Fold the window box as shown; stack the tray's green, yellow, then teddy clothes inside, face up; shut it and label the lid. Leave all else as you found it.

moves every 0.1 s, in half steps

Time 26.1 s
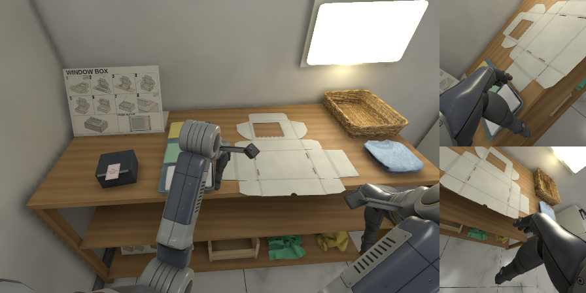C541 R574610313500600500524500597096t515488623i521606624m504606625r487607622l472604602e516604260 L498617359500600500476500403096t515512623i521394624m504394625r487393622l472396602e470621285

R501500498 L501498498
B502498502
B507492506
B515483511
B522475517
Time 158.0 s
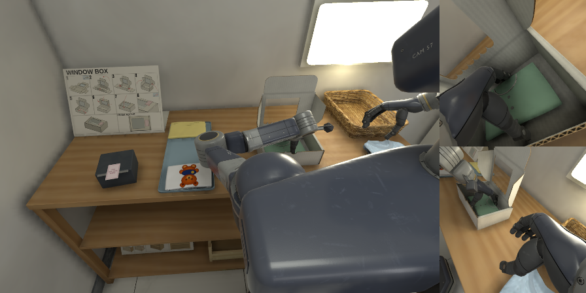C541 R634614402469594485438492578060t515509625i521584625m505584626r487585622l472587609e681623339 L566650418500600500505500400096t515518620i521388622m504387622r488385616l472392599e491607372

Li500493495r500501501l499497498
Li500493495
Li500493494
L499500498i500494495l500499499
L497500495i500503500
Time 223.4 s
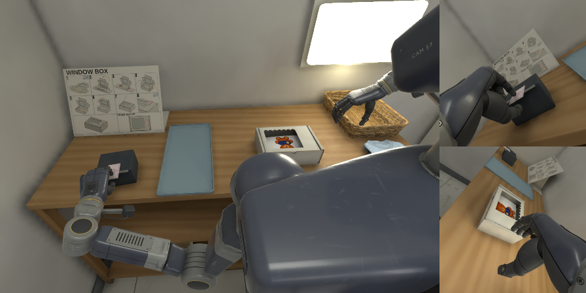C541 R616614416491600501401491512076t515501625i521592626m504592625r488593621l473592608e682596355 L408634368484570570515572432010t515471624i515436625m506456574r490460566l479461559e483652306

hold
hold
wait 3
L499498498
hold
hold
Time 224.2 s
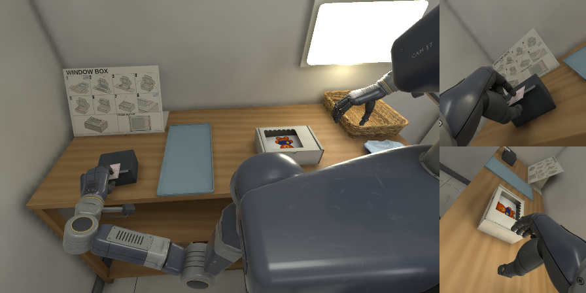C541 R616614416491600501401491512076t515501625i521592626m504592625r488593621l473592608e682596355 L407634368484569570515572432010t515471624i515436625m506456574r490460566l479461559e483652306

hold
Lt500496500i501504500
hold
L501500498t500496500i500504500
Lt500496500i500504500
Li500504500
Lt500496500i501505500
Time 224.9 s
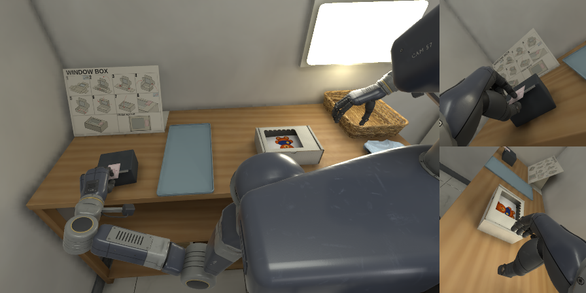C541 R616614416491600501401491512076t515501625i521592626m504592625r488593621l473592608e682596355 L407634368484569570515572432001t515465624i516442625m506456574r490460566l479461559e483652306

Lt500496500i501505500
Lt500496500i501505500
Lt500496500i500502500
Lt500499499i500502499
Lt500493498i501507498m500500499r500500499
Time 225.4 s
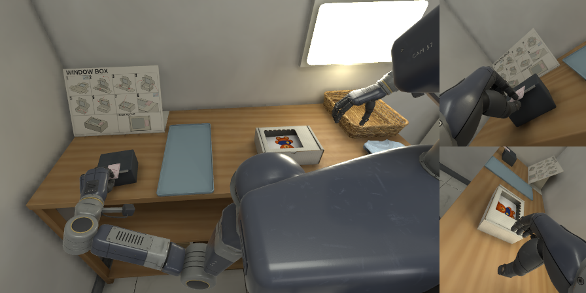C541 R616614416491600501401491512076t515501625i521592626m504592625r488593621l473592608e682596355 L407634368484569570515572432000t515463625i516446626m506456574r490460566l479461559e483652306

Lt500492497i501510497m500500497r500500497l500500498
Lt500491497
Lt501489497i502510496m500500497r500500497l501500497
Lt501490497i502510496m500500497r500500497
Lm500500497l501499498
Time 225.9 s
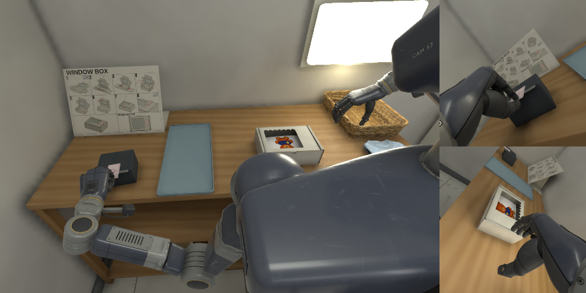C541 R616614416491600501401491512076t515501625i521592626m504592625r488593621l473592608e682596355 L407634368484569570515572432000t515462624i517448626m506456570r490460562l479461556e483652306

Lt501490496i501511496m500500497r500499498l500500498
R500500500 L502496492t501488496i502512496m500500497r500499498l500500498
R498502506501496498500 L505492481
R496504507501494498500 L508482465i503514494m500500497r500499498l500499498
R496502507501494498500 L512470449t501493498i501513495m500499498
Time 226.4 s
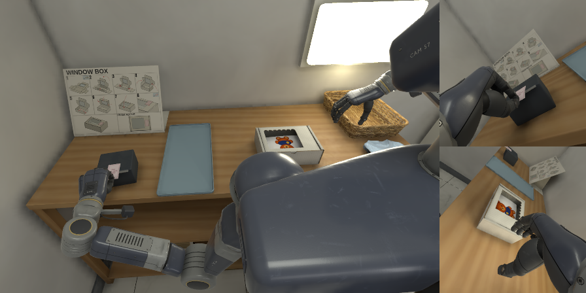C541 R616614417492600501401492510076t515501625i521592626m504592625r488593621l473592608e681595357 L408632365484570570515572432000t515457623i518451625m506456566r490459559l479460553e483652305

R498502508501496498500 L521464460500502500500i500508497l500499499
R497504510501496498500 L536468481500506500500t502492497i501509496r500499499
R495506509501494498500 L558476509502514501500t502490497i502511496l500499500
R495506509501494498500 L578484534502520501500t503489496i502513495e523512500
R497504510501494498500e493492511 L589486547502522499500t503488496i502514495m500500499r499499499l500499499e529512502
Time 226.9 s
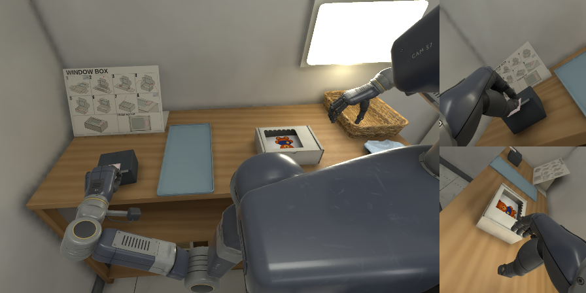C541 R615616420493600501400493505076t515501625i521592626m504592625r488593621l473592608e679595360 L421625363490569572509572432000t513458623i517449625m506455565r490458558l478459552e486654304

R498504508e494492509 L592486550502522499500
R496504507500496500500 L592486552502524499500t502495499i501507498m500500497r500499498l500499498
R495504509500494500500 L592488552502524499500t502498499i501502499m500500501r501500500l501500500
R494502509501494498500 L592488552502524499500i501500500m500501504r500501503l501502503
R492500506501496496500 L592488552502524501500t502498499m500501506r500502505l501502505
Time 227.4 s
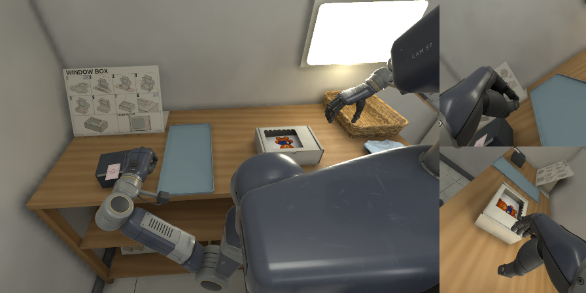C541 R613617423494600500400494500076t515501625i521592626m504592625r488593621l473592608e676593363 L446622378507568573495574432000t513461624i518451625m506456565r490458557l479459552e493657307

R489500503501498496500 L592486550502524501500t502496499m500501505r500502505
R487498503501500496500 L592486550502522499500i500501499r500501503
R485498502502500494500 L592488552502522499500t501495499
R485498502502500494500 L592488552502524499500t501496499
R485498502501500496500 L590486551502524499500t501496499i500499500
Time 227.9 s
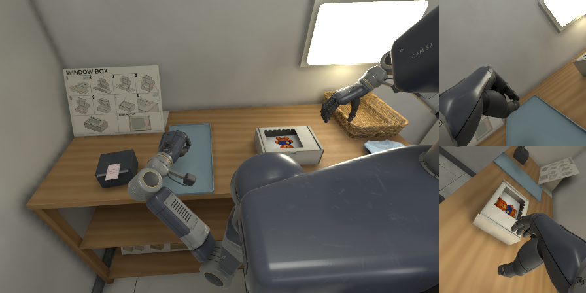C541 R610617424499600501400499499076t515501625i521592626m504592625r488593621l473592608e673591366 L472619393523567571480574436000t513461624i518451625m506457570r490459562l479460556e497658310

R485498502501500496500 L590486551504522499500t501497499m500500501l500501501
R485498502501500496500 L592488552504522499500r500500501e494496513
R485496502504500495500 L592488552502522501500m500500501e488494515
R485496502 L590486551502522501500
R484498500501500496500 L592486552502524499500
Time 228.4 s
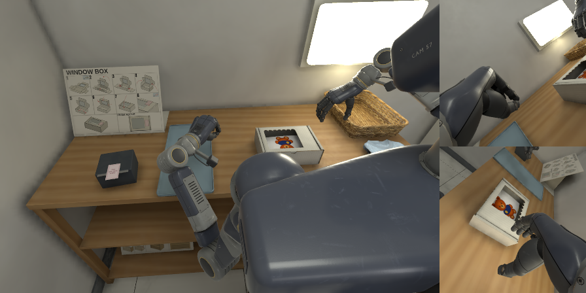C541 R606616426503600503400503499076t515501625i521592626m504592625r488593621l473592608e671590368 L498615407537565566468576443000t513461624i518451625m506457571r490459563l478461557e495656315

R485498502499500496500 L591490546503518497500
R485498502502500494500 L592492535504506495500
R485498502502500494500 L596500520505486489500
R485496500501500496500 L601506501507466483500
R488496499501500496500e492486508 L591508487507458481500
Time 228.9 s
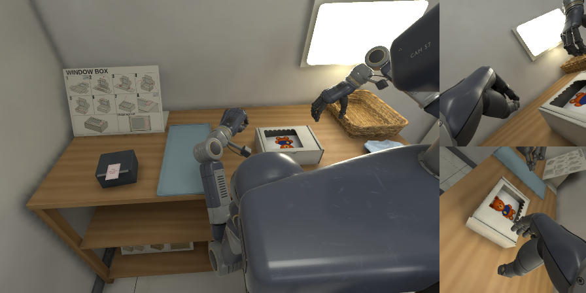C541 R602616427508600503400508499076t515501625i521592626m504592625r488593621l473592608e668588371 L524615416540560569476580445000t513461624i518451625m506457571r490459563l478461557e505659313

R492498500 L568504485506466485500
R491498502501500498500 L552504491503472488500
R491500502501500498500 L545506494503474490500
R492500500501500496500 L543506493503476490500
R494498500 L541504493503478490500
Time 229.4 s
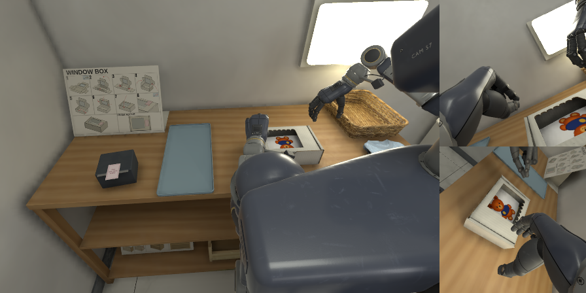C541 R600616427510599503401510499076t515501625i521592626m504592625r488593621l473592608e666585372 L539616414526554580501583444000t513461624i518451625m506457571r490459563l478461557e517661300

R494498500 L537502493504480493500
R492498498 L536504495502482492500
R492498498501500498500 L536506495502482492500
R492498500 L538506496502480492500t501497498i500498500
R492498500501500496500 L547504494503474490500
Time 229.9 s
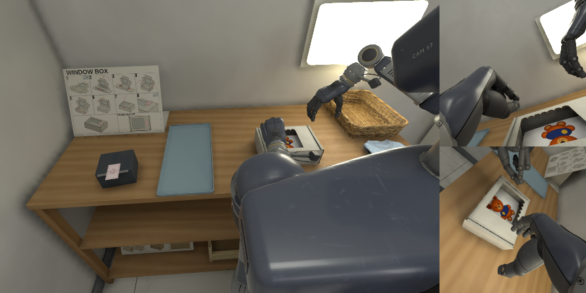C541 R598616428512599504401512499076t515501625i521592626m504592625r488593621l473592608e664585373 L550617413516551585516583447000t513461624i518451625m506457571r490459563l478461557e515661300

R491498502 L558504493504468486500i501499500r500500499
R489498501501500496500 L566504493506466485500m500500499l500499499e480484634
R487498503501500496500 L580506497506466485500m500499498r500499498e511468658
R485498502501500496500 L591512502506466487500i500499500l501499499
R485498502501500496500 L599516508503478490500l501500499
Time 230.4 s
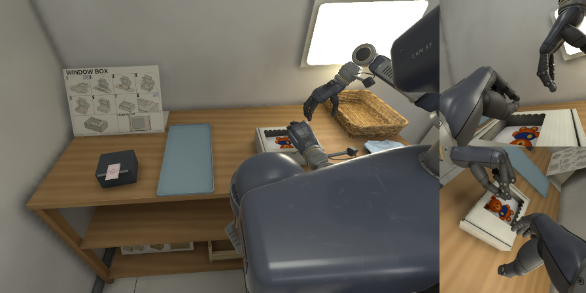C541 R595616429515599504401515499076t515501625i521592626m504592625r488593621l473592608e661583375 L570620413496545589541582460000t513462623i519451625m506456569r490459561l478460556e516655334

R485496500501500496500 L595520516m500500499
L557514511
R494498498
L498500499
L496500499
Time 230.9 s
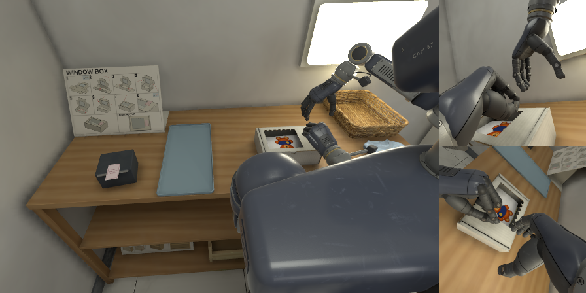C541 R593615429517598505401517499076t515501625i521592626m504592625r488593621l473592608e659582376 L583622415493545589544581462000t513462623i519451625m506456568r490459561l479460555e526649344

hold
hold
hold
L496502499
hold
Li500498500
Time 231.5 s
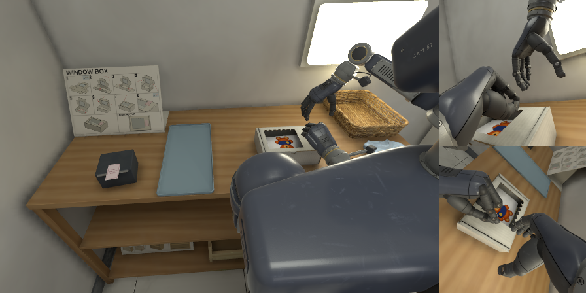C541 R593616429517598505401517499076t515501625i521592626m504592625r488593621l473592608e660582376 L583623416494546589544581461000t513462623i519451625m506456568r490459561l479460555e526650343

Li500498500
Li500498500
L475492491t501498499i501497500
L435480480t501504500i500491502m500500503r500500502l500500502
L406478479499508504500t500511500i499483502m500501505l500501504
L398482487497520510500t500512501i498481502m500500505r499500503l500501504
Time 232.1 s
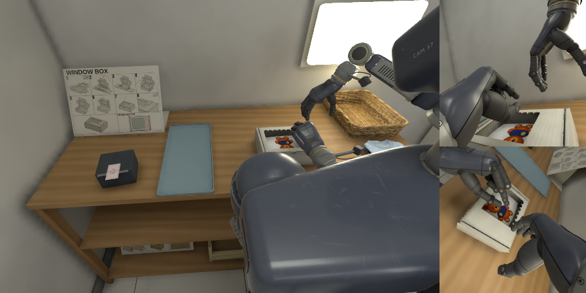C541 R593616429517598505401517499076t515501625i521592626m504592625r488593621l473592608e660582376 L569620413497547588540582458004t514468623i519441627m506457572r490459563l479461558e518654335

L402486496497528512500i498487500m500500503l500500502
L413488501496534514500t501503501i498495499r500500502l500500501
L424490504496536515500t501500500i498500499m500500501
L437488504499530512500t501499500i499501499r500501501
R501500498 L451490503502524509500t500498500r500501501
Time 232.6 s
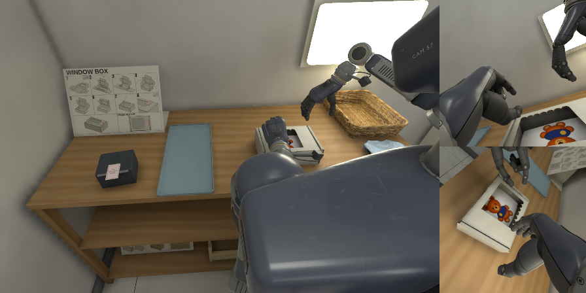C541 R593615429517598505401517499076t515501625i521592626m504592625r488593621l473592608e659582376 L548617413516551585516583447013t514473624i516434626m506456574r490459565l478461560e515661301

L460494504500520508500i499501499
L460494502500518508500t500499500i499500500
L462494502500518508500
L460496504497520510500
L456494502497522510500t501499500
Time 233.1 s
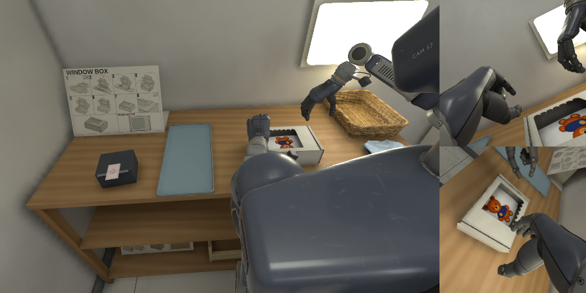C541 R593616429517598505401517499076t515501625i521592626m504592625r488593621l473592608e660582376 L538616414526554580500583444012t514472624i515434626m506456574r490460566l478461560e517661299

L454492502497524510500
L456492502497524510500
L447492506497530512500
L427492509496538515500
L410488503495540517500e396472563
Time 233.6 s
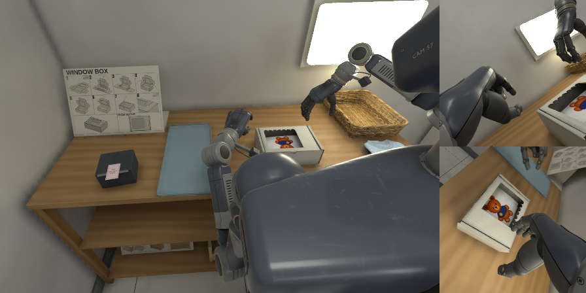C541 R593616429517598505401517499076t515501625i521592626m504592625r488593621l473592608e660582376 L522615416540561569474579445011t515471624i515434626m506456574r490460566l478461560e505659312

L406488489496530515500e408468541
L408494473495514509500e440478515
L413498456495496505500
L416502444495484503500
L416504442496478501500
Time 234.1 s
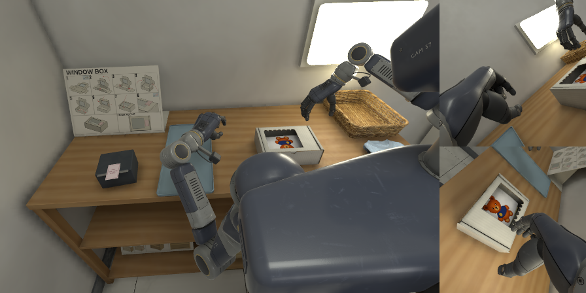C541 R593616429517598505401517499076t515501625i521592626m504592625r488593621l473592608e660582376 L496614406537566565468575442011t515471624i515434626m506456574r490460566l478461560e492656314

L414506441496478501500
L414506441494478500500
L414504443494478500500
L414504443496478501500
L414504443496478501500
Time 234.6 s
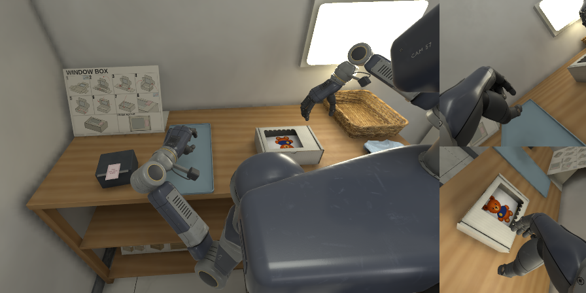C541 R593616429517598505401517499076t515501625i521592626m504592625r488593621l473592608e660582376 L472616390523569569481572434011t515471624i515434626m506456574r490460566l478461560e494657309

L414504443496478501500
L414504441495478503500
L414506441495478503500e478492482
L414506443494478500500
L414504443494478500500
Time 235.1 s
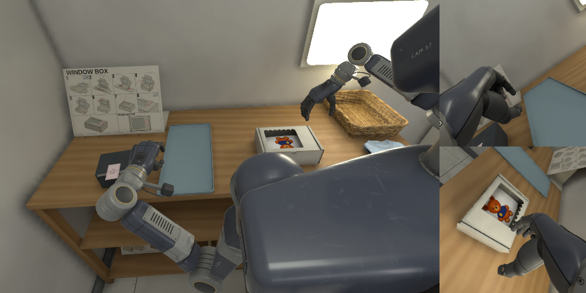C541 R593616429517598505401517499076t515501625i521592626m504592625r488593621l473592608e660582376 L448618375508572569495569428011t515471624i515434626m506456574r490460566l478461560e489655305

L414504443496478501500
L414504443496478501500
L414504443495478503500
L414504443495478503500
L414504443496478501500
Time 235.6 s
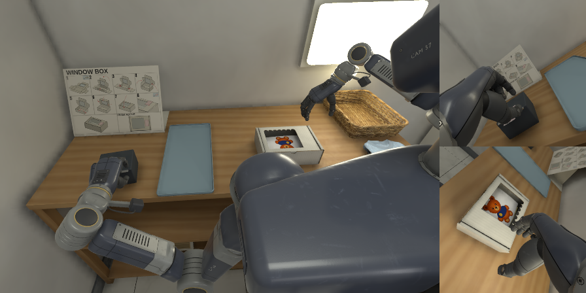C541 R593616429517598505401517499076t515501625i521592626m504592625r488593621l473592608e660582376 L423619360493575566509566425011t515471624i515434626m506456574r490460566l478461560e481651302

L416504444496478501500e471482498
L430504452495480503500
L464502474
hold
hold
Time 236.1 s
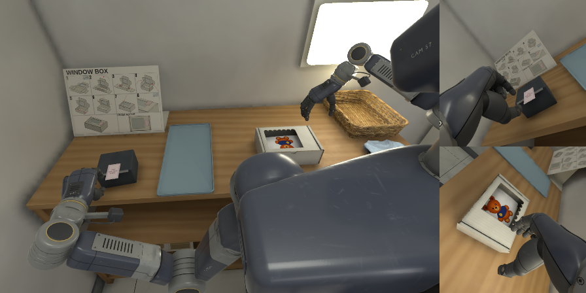C541 R593616429517598505401517499076t515501625i521592626m504592625r488593621l473592608e660582376 L411620352486577563517564425011t515471624i515434626m506456574r490460566l478461560e476648301

hold
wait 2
L504496499
L506496500
hold
hold
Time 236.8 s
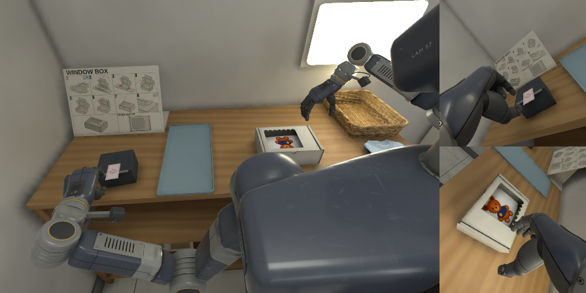C541 R593616429517598505401517499076t515501625i521592626m504592625r488593621l473592608e660582376 L412620352486577563517564425011t515471624i515434626m506456574r490460566l478461560e476648301

hold
L498526516508500502500
L494552531514500502500
L494558536514498502500
L495548534512498503500
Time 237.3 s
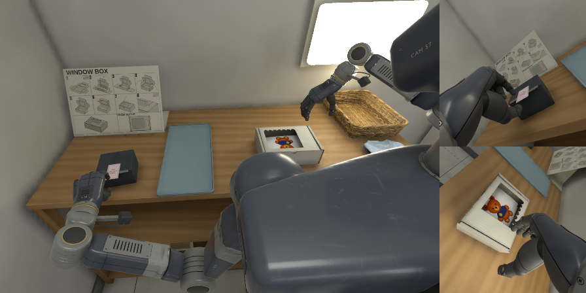C541 R593616429517598505401517499076t515501625i521592626m504592625r488593621l473592608e660582376 L410630359484571569516570431011t515471624i515434626m506456574r490460566l478461560e483652303

L495534528
L497518520
L499506510
hold
hold
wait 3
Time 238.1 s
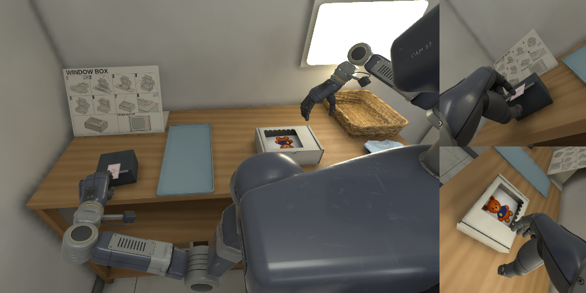C541 R593616429517598505401517499076t515501625i521592626m504592625r488593621l473592608e660582376 L409634363484570570516572432011t515471624i515434626m506456574r490460566l478461560e485653305

L501496496
hold
hold
hold
L498498508
L497500518
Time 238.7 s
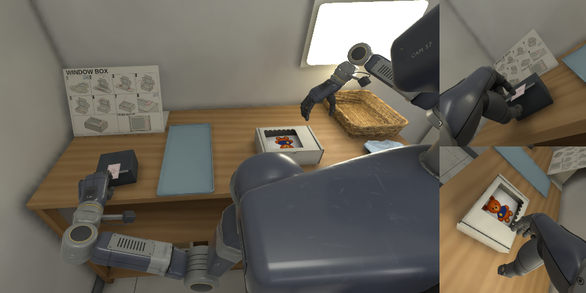C541 R593616429517598505401517499076t515501625i521592626m504592625r488593621l473592608e660582376 L409633363484570570516572432011t515471624i515434626m506456574r490460566l478461560e485653305

L496500522
L497500520
L497500520
L497500518
L499498510
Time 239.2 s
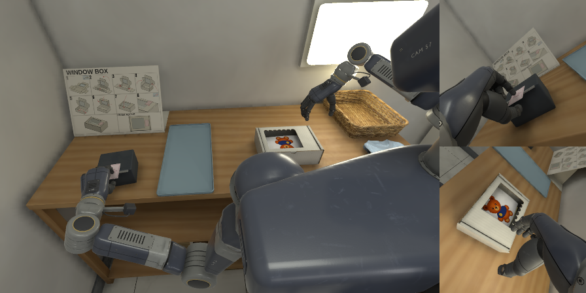C541 R593616429517598505401517499076t515501625i521592626m504592625r488593621l473592608e660582376 L408634369484570570516572432011t515471624i515434626m506456574r490460566l478461560e484652307

hold
L501498498
hold
Lt500497500i500504500
Li500505500
Lt500497500i501505500
Lt500497500i501505500
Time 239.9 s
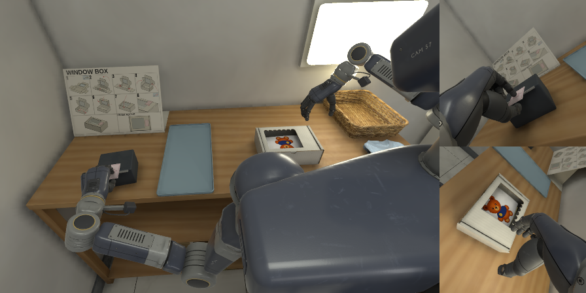C541 R593616429517598505401517499076t515501625i521592626m504592625r488593621l473592608e660582376 L407634369484570570516572432006t515468624i515438626m506456574r490460566l478461560e483652307

Lt500497500i501505500
Lt499497500i500505500
Lt499497500i500505500
Lt500497500i501506499
Lt500496500
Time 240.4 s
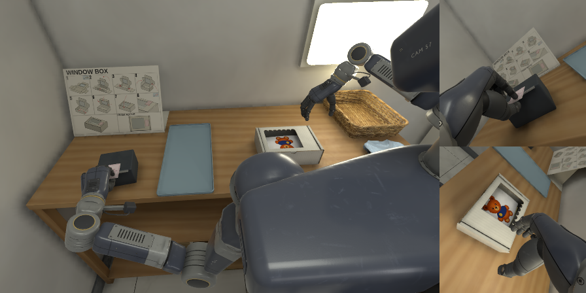C541 R593616429517598505401517499076t515501625i521592626m504592625r488593621l473592608e660582376 L407634369484570570516572432000t515465624i516445626m506456574r490460566l478461560e483652307

Lt500498500i500501499
Lt501493498i501509497m500500499r500500499l500500499
Lt502486495i503517494m500500497r500500497l501500497
Lt502481492i504523490
Lm500500497r500500497l501499497
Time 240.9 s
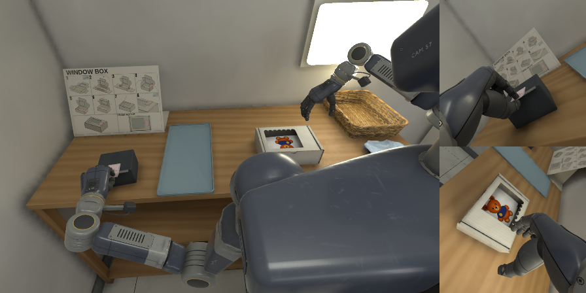C541 R593616429517598505401517499076t515501625i521592626m504592625r488593621l473592608e660582376 L407633369483569570516572432000t516460623i519447626m506456572r490460563l479461557e483652307

Li502523489m500500497r500500497l501500497
Lt502485494m500500497l500500498
Lm500500497r500500497l500500498
L503504497i504522490m500500497l500500498
L505498489m500500497r500499497l500499498
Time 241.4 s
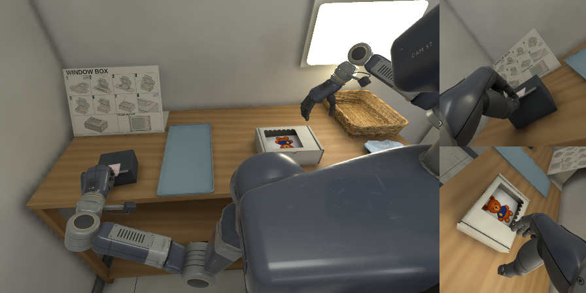C541 R593616429517598505401517499076t515501625i521592626m504592625r488593621l473592608e660582376 L407633370483569570516572433000t515459623i517447626m506456567r490460559l479460554e483652307

L506492477
L510482463m500500497l500499498
L512470449t503487494i505524489r500499499
L512466449
L513468454m500499499r499499499l500499499
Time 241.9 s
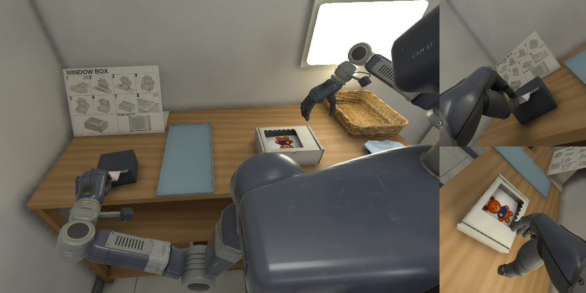C541 R593615429517598505401517499076t515501625i521592626m504592625r488593621l473592608e660582376 L409628360483570570516572432000t515458622i517449625m506456564r490459557l478459551e483652305

L508480471
hold
Lt502486495r500499499
hold
hold
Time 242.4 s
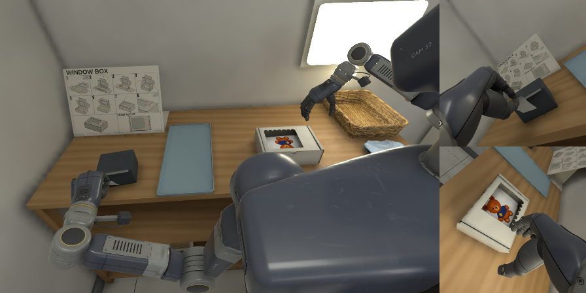C541 R593616429517598505401517499076t515501625i521592626m504592625r488593621l473592608e660582376 L410626357484570570516572432000t515458622i517449625m506455563r490457556l478458551e482652304

hold
L536494518502510501500
L571490538502518501500e524512502
L585488546502520501500e528514503
L585486546502520499500e527512507
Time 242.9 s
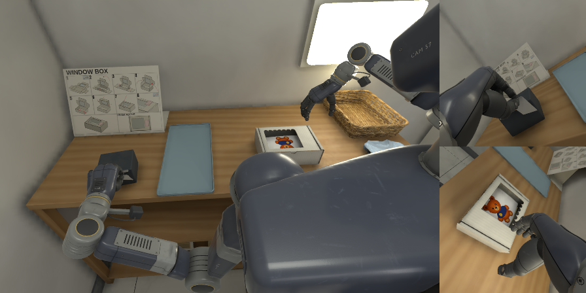C541 R593616429517598505401517499076t515501625i521592626m504592625r488593621l473592608e660582376 L422624364491569572509572432000t515458623i517449625m506455563r490457556l478458551e486654305

L583488545502522499500e525510509
L581488545502522499500
L583488545502520499500
L583488545502520501500
L583488545502522501500
